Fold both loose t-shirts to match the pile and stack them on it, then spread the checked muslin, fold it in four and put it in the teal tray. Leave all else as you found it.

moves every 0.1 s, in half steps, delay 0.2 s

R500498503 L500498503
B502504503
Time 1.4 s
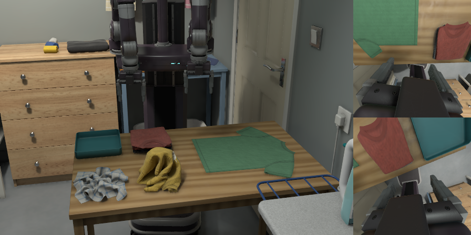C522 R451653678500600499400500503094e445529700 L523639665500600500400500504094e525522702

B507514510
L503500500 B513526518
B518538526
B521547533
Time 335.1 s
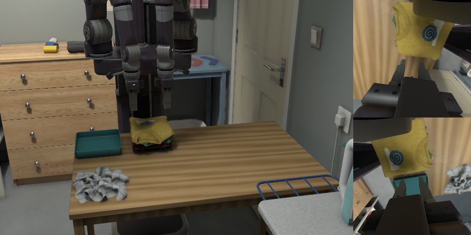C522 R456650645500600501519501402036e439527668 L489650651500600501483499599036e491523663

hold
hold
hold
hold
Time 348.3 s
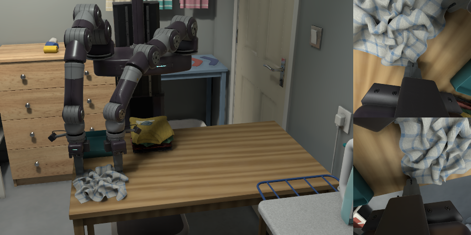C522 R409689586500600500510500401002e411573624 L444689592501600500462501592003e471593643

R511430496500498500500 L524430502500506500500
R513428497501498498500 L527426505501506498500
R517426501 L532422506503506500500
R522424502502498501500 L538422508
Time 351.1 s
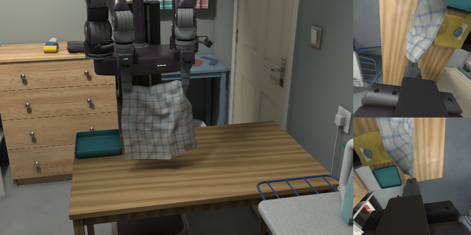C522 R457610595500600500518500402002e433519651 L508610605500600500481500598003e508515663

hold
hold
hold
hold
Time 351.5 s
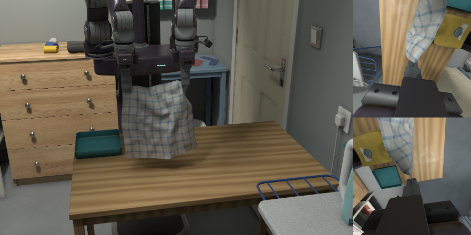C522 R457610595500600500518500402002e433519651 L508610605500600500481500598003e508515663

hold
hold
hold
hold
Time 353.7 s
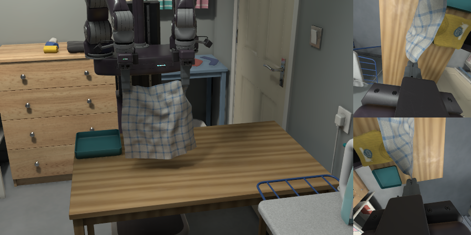C522 R456610595500600500518500402002e433519651 L508610605500600500481500598003e508515663

B499525500
B499537500
L512498505 B498546500
B498554501
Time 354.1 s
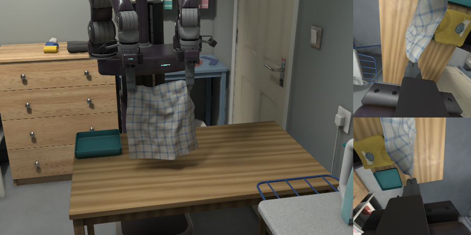C522 R463610597500600500518500402002e439519653 L514610607501600500481500598003e514515664

B498559501
B497562500
B497563500
B497563500
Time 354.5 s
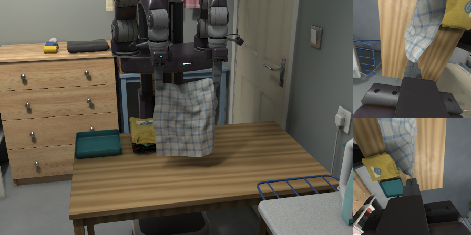C522 R489610603500600500518500402002e462519658 L540610612500600500481500598003e536515670

B498559500
B498554501
B498547501
B498538500
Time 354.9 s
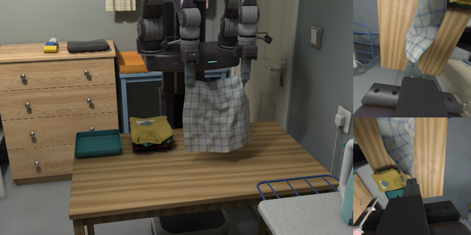C522 R516610609499600500518500402002e488519664 L567610619500600500481500598003e563515676

B499527500
B499516500
hold
hold
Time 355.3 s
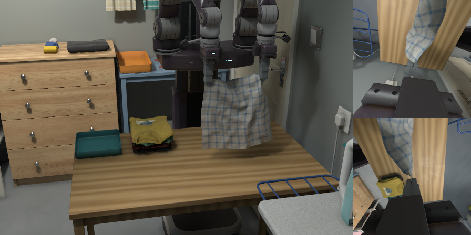C522 R531610613499600500519500402002e505519668 L582610623500600500481500598003e580515680

hold
hold
hold
hold
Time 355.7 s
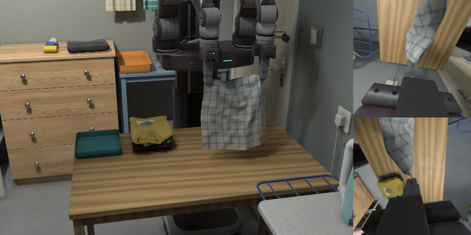C522 R530610613500600500518500402002e507519669 L581610623500600500481500598003e581515681

hold
hold
hold
hold
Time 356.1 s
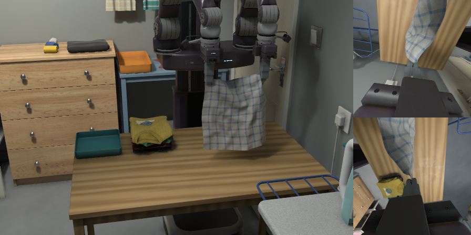C522 R531610613500600500519500402002e507519669 L582610623500600500481500598003e582515681

hold
hold
hold
hold
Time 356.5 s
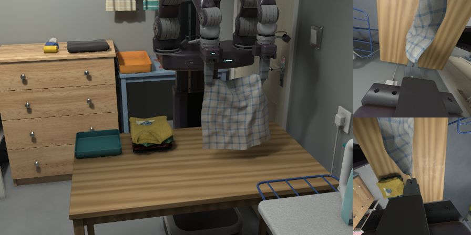C522 R530610613500600500519500402002e507519669 L582610623500600500481500598003e582515681

R501502496498500499500 L505502497497500500500
R505504488497498497500 L512504489494500500500
R508508478494498498500 L520508480493500499500
R512512471493500496500 L525512474493500499500
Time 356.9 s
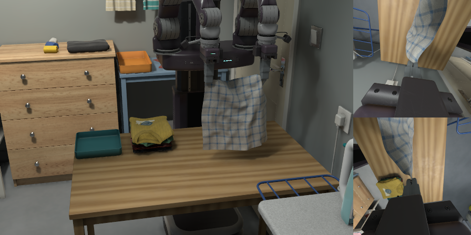C522 R531611612500600499519499402002e507519668 L583610622500600499481501598003e582515681

R514514465491500495500 L529514469490500499500
R512514463490500497500 L530516468488500498500
R512514463488500495500 L529516469488500498500
R513516466488500495500 L529514469488500498500
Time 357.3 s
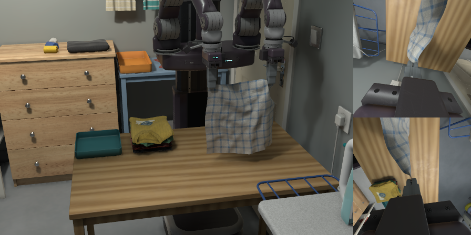C522 R533614605503600494519493402002e508522665 L588614615500600493481507598003e584517678

R513516466490500497500 L530514468488500498500
R514514465490500497500 L530514468488500498500
R512514463490500497500 L529514469490500497500
R511512468490500497500 L524514471490500497500
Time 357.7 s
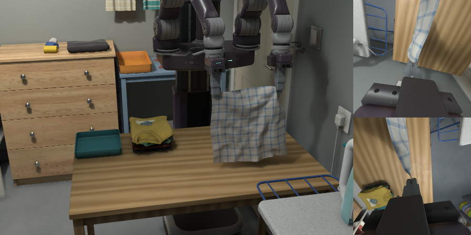C522 R536618596506599486519485403002e510526661 L595617607501599485481515597003e587521674

R506508477493500496500 L519510477491500498500
R504506485494500498500 L513504488494500498500
L507500495
R500500500
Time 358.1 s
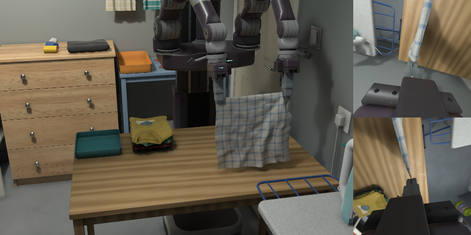C522 R539620589508598480518479404002e511530657 L600621601503598479482521596003e590525671

R499498502
hold
hold
hold
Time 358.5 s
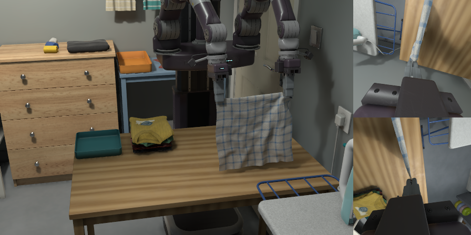C522 R539621589508597479518478404002e511531657 L601621601503597478482522596003e590525670

R497498503
hold
hold
hold
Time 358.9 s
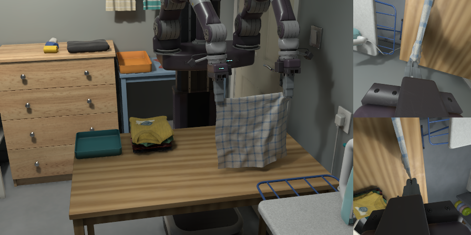C522 R539621589508597479518478404002e511531657 L601621601503597478482522596003e590525670

hold
hold
hold
hold
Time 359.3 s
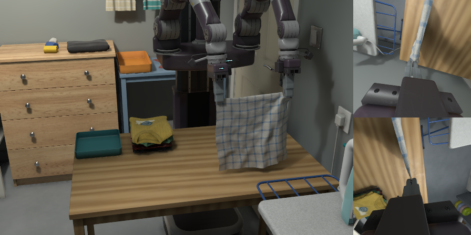C522 R539621589508597479518478404002e511531657 L601621601503597478482522596003e590525670

hold
hold
hold
hold
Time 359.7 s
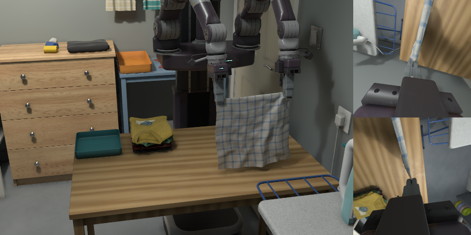C522 R539621589508597479518478404002e511531657 L601621601503597478482522596003e590525670

hold
hold
hold
hold
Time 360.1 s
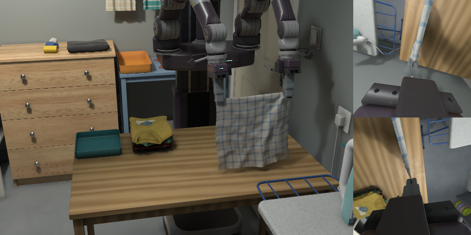C522 R539621589508598479518478404002e511531657 L601621601503597478482522596003e590525670

hold
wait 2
R498502506 L499502504500498500500
R498506509 L498506509
R498510512501500498500 L498510512502500501500
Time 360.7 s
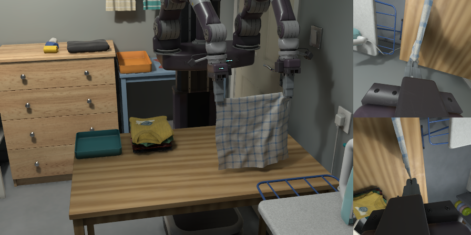C522 R539621589508597479518478404002e511531657 L601621601503597478482522596003e590525670

R496514515503500500500 L498514514502500501500
R496520517 L496518517503500500500
R496522520502500501500 L495522522504500501500
R494524526504500501500 L494526526
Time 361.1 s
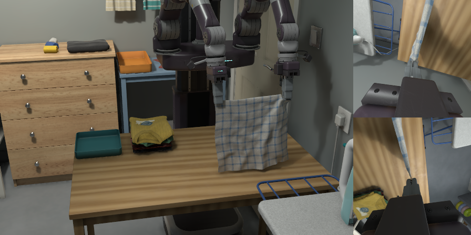C522 R538624591508598481518479404002e511531657 L600624603503598479481521596003e590526670

R494528529504500501500 L494526529504500501500
R493530533504500501500 L493528533504500501500
R492530538506500502500 L492532538504500501500
R491532542506500502500 L491530542506500500500
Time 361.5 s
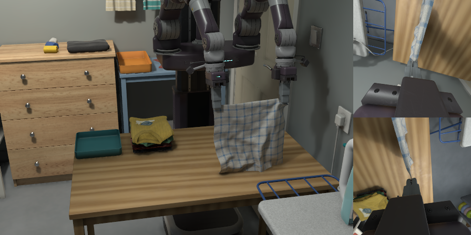C522 R537630596507598483518482403002e511532657 L599630608502598482481518596003e590526670

R491532545506500502500 L490532546506500500500
R490530546504500501500 L489532548506500502500
R489532551504500501500 L490532549506500502500
R489532551506500502500 L490530549506500500500
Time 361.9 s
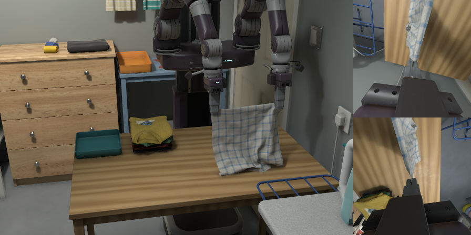C522 R536638605506599488519487403002e512533659 L597638618502599486481514597003e590527670

R490532549506498502500 L489532551506500500500
R490532549506498502500 L490532549504500501500
R490532549 L491532548504500501500
R490532546503500503500 L490532546504500501500
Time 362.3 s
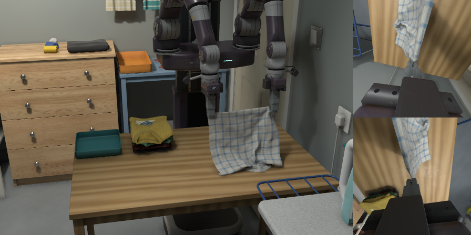C522 R533646616504600491519491402002e512533660 L595645628501600490481510598003e590528669

R490532546506500502500 L490532546504500501500
R490532546 L490532546506500500500
R490534546504500501500 L490532546506500500500
R490532546 L490534546504500501500
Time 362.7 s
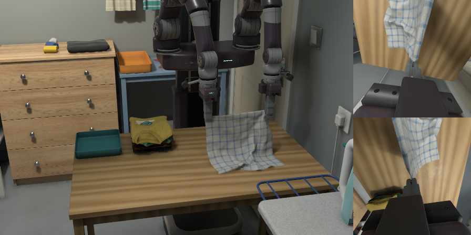C522 R531653626503600495520494402002e514535661 L593653638500600494480506598003e590531668

R490532546503500503500 L491534545
R491534545503500503500 L491532548503500500500
R491534545 L490534546503500500500
R491534545503500500500 L490536543503500500500
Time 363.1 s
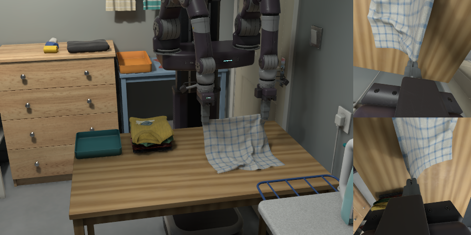C522 R529661636502600497520497402002e515539661 L591661648500600497480503598003e589535666

R490536546 L488536545
R490538546502500501500 L490536546502500501500
R490540546 L491538545502500501500
R491538545502500501500 L491538545
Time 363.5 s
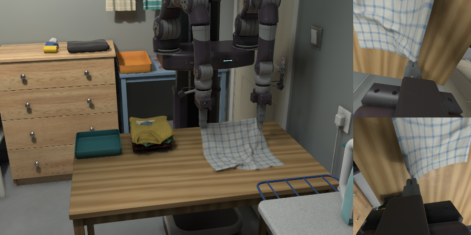C522 R528670646501600499520499402002e518544661 L589670658500600498481502598003e588542663

R491538542 L491538545
R491536542 L491536542503500500500
R492534540 L491536539
R492532538 L492532538
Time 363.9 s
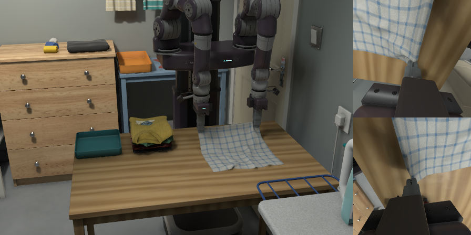C522 R526679655500600500519500402002e521551661 L587679667500600499480500598003e588551660

R492530535 L492530535
R493526530 L493526530
R494524526 L494522529
R495520525 L496518523
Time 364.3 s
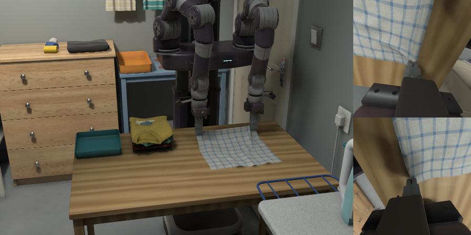C522 R524686663500600500520500402002e524559662 L585686675500600500480499598003e587561658

R496516520 L496516517
R496510515 L496512515
R497506510 L497508510
R498504506 L499502507
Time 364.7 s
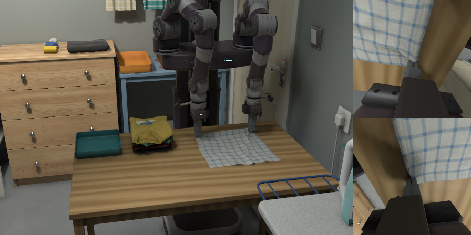C522 R523691668500600500520500402002e526564663 L585691680500600500480500598003e586567657

L499500504
hold
hold
R499498504 L500498503
R499500504500500500513 L499498504498500499513
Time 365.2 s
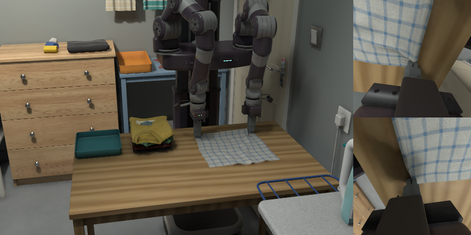C522 R523692669500600500519500402002e527565664 L584692681500600500480500598003e586569657

R498500506 L499500507500500500500
R498500509502500501509 L499500507502500501511
R497500513 L501500511503500500500
R494500516502500501506 L500500516506500500506
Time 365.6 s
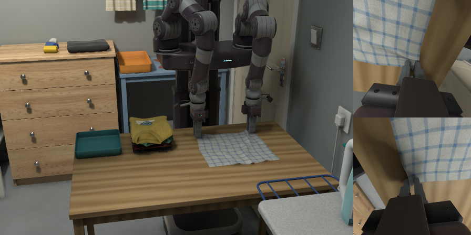C522 R523692669500600500519500402015e527565664 L584692681500600500480500598016e586569657

R495500519503502503500 L499500520507500501500
R493500520505500504505 L498500524510500501504
R492498525506500505500 L498500527510500501500
R492496528506500505500 L498498527510500501500
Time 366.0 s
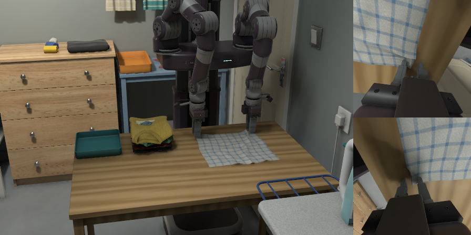C522 R522692672499600502519502402030e528566665 L585692684499600504480496598030e586570657

R494494523505500504500 L498494527510500501500
R495490519503500503500 L497490519507500501500
R495476512 L495474512
R496460507 L493458505501500498503
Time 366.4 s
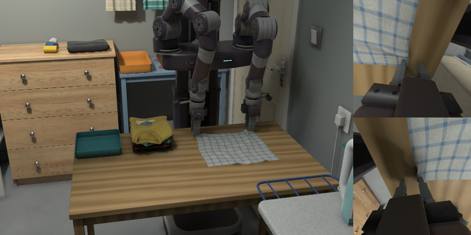C522 R521692678495600506519507402035e530566667 L584692690499599512480488597034e586571657

R497452500 L492452501498500499500
R497452495498500499500 L491452495
R499452486497500497500 L492452488496500499500
R501454480495500496500 L491454482493500499500
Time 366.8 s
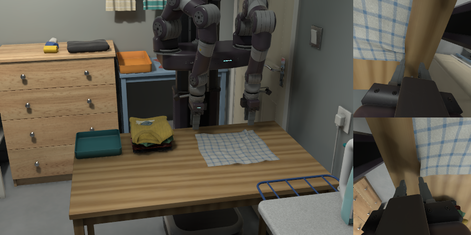C522 R520684679495600506519507402035e529558669 L583684691499599513480487597037e584563658

R500458479494500495500 L490458481493500499500
R500462479494500495500 L490462481493500499500
R500470482495500496500 L493470484493500499500
R500480487497500497500 L496480489
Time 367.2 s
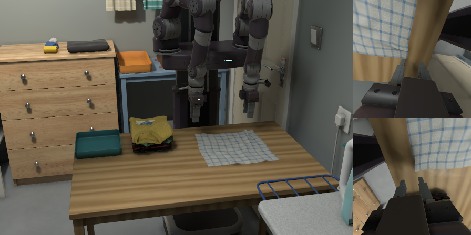C522 R520674675498600503519503402035e524547669 L581674688500600508480492598037e581551662

R500490494 L498490496
R500496500 L498496499
hold
hold
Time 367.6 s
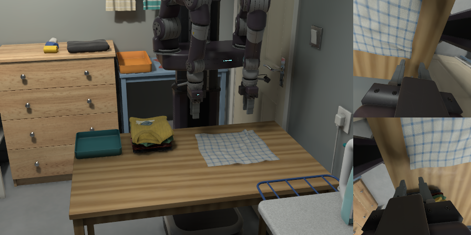C522 R520669672500600500519500402035e521542670 L580669685500600505480495598037e579545664

hold
B499498505
B498495515
B496491525
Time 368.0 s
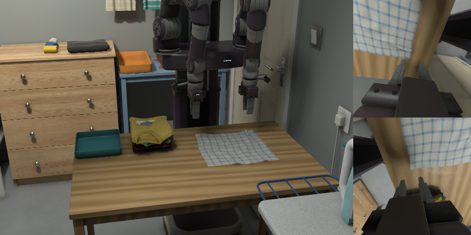C522 R520669672500600500519500402035e521542670 L580669685500600505480495598037e579545664

B495487534
B494484543
B493481552
B492478559
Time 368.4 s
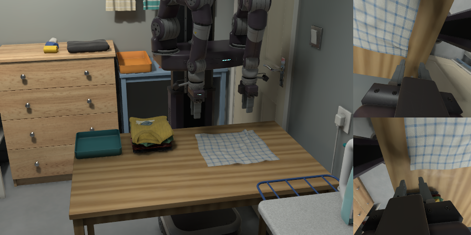C522 R521669672500600500528500404035e522542670 L580669690500600505472495596037e580545668

B491475565
B490474570
B490473574
B490471577
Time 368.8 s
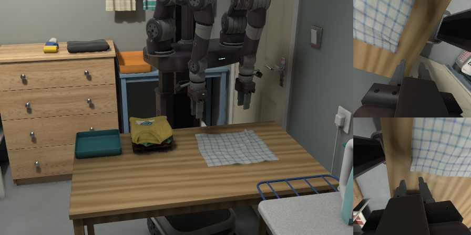C522 R523669672500600500545500411035e524542670 L577669701499600505454495589037e581545679

B490471578
B490471577
B490472575
B491473573
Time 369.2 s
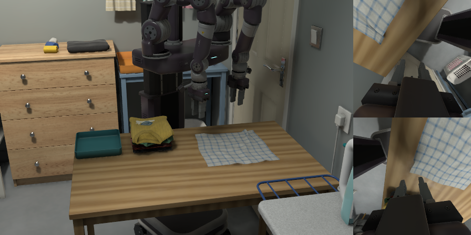C522 R525669673500600500565500424035e526542671 L570669714498600505434495575037e580545693

B491474569
B491476563
L499498502498500499500 B492479556
B494482549
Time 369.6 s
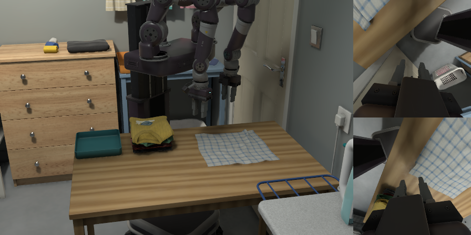C522 R526669674500600500580500440035e528542673 L562669724497600504419495559037e576545706

B495485540
B496489531
B497493521
B498496511
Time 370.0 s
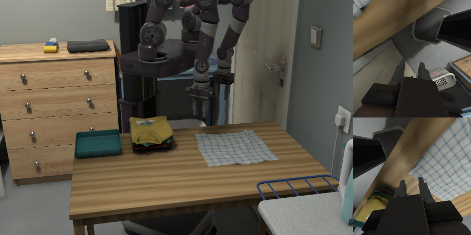C522 R527669674500600500588500452035e529542674 L555669729497600503412496547037e571545715

hold
hold
L500500500
hold
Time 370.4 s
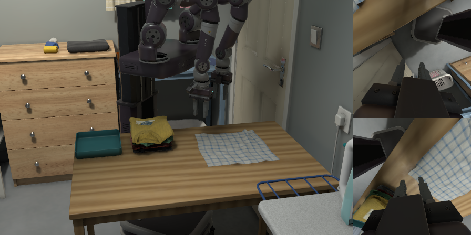C522 R527669675500600500589500455035e529542674 L553669730497600503410496544037e570545717

hold
hold
R507498495500498500500 L501498496500498500500
R516498487500494500500 L506498490500496500500
R528500479500492500500 L513500482498492499500
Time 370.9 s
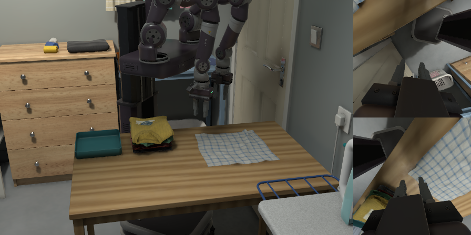C522 R527669675500600500589500455035e529542674 L554669730496600503411496544037e570545717

R539500472500490500500 L518500473500488497500
R551500464500488500500e516502469 L521500468500486497500
R558500460498484499500e530504465 L525500464498486499500e497498495
R563500456500482497500e531504466 L528500461498484499500e497496500
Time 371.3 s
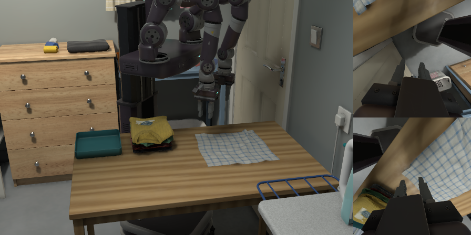C522 R534669670499600500592501460035e531542670 L557669726497600503408496539037e568544715

R566502456498482499500e523508467 L529500459498482496500
R566502456500482500500e512512471 L528500458498482496500
R568500453501484498500e509514471 L528502458498482499500
R568500453500482497500 L529502459498482499500
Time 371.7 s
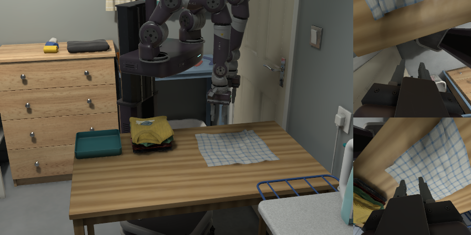C522 R547670660499600500596501473035e537544662 L563670717499600501404498527037e567543713

R568502453498482499500 L530502458497484497500
R565506453498484499500 L530506458498484499500
R565508453498484499500 L530508458500484500500
R565510453498484499500 L529510459500484500500
